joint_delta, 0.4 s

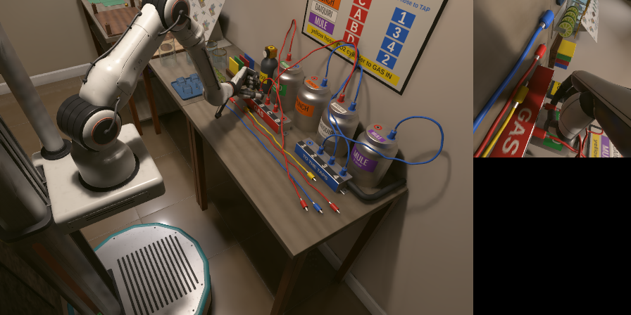R joints -24 52 107 21 -62 -60, 773 250 75, 89 -30 -35, 33 94 3, 1, tips 24 50 154, 26 81 156, 9 64 89, -15 62 79, -31 59 72. Torso joints 595. Base. Camera 69 -696 866, 36 59 -72, 87 -50 2

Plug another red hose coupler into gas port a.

R502516495501489505499t503516493i503484491m500500500r500500499l501500500 B500500500
